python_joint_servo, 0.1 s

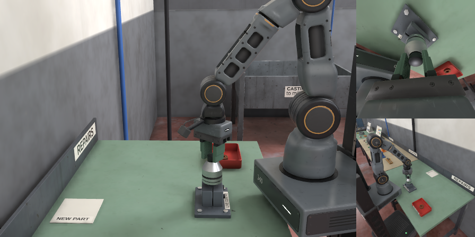R joints 15 0 143 0 37 130, 320 -69 156, 0 0 -100, 59 -81 0, 30. Torso joints 575. Base. Camera 612 921 603, -18 -93 -31, -98 20 -1
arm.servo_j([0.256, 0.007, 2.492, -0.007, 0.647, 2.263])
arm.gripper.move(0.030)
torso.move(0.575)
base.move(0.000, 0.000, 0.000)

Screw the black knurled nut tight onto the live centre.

arm.servo_j([0.263, 0.008, 2.490, -0.005, 0.647, 2.449])
arm.gripper.move(0.045)
